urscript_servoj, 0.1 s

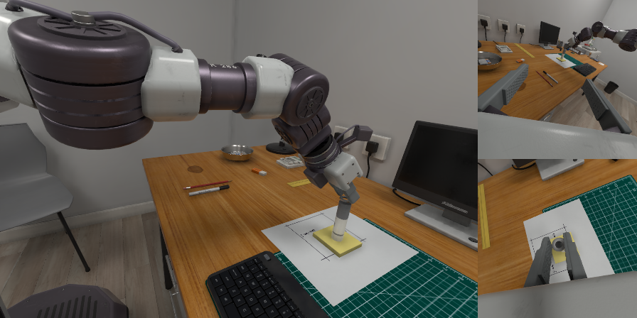R joints 68 45 -59 55 -47 -25 -95, 758 -442 121, 67 -8 -74, -12 -99 0, 22. L joints 2 79 -61 142 27 2 -139, 370 144 206, 65 -76 -7, -76 -65 5, 104. Torso joints 667. Camera 346 -697 348, 45 83 -34, 89 -46 4
servoj([1.1840, 0.7843, -1.0361, 0.9660, -0.8159, -0.4276, -1.6581]) # right
rq_move(201) # right
servoj([0.0382, 1.3866, -1.0642, 2.4868, 0.4670, 0.0322, -2.4195]) # left
rq_move(0) # left
set_torso([0.667])

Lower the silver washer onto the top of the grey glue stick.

servoj([1.1793, 0.7786, -1.0398, 0.9540, -0.8024, -0.4226, -1.6667]) # right
rq_move(225) # right
